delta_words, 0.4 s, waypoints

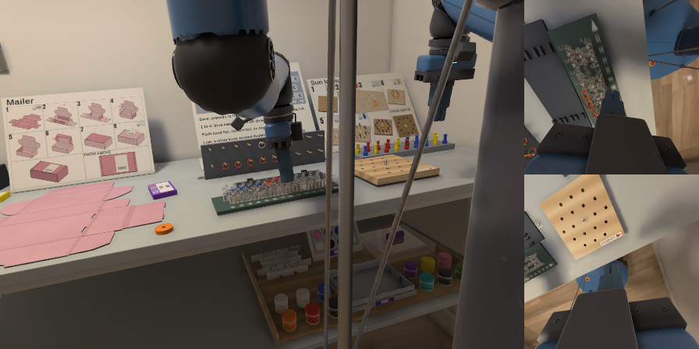R 374 87 649, 0 99 14, 100 0 -2, 2. L 40 193 623, 9 100 -2, -18 0 -98, 1. Base. Camera 250, -2 28 96, 100 8 0

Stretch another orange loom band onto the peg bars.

R right 0 open 4 L left 2 up 1 away 1 tipnear 2 cw 1 tipright 9 open 4 B500500500
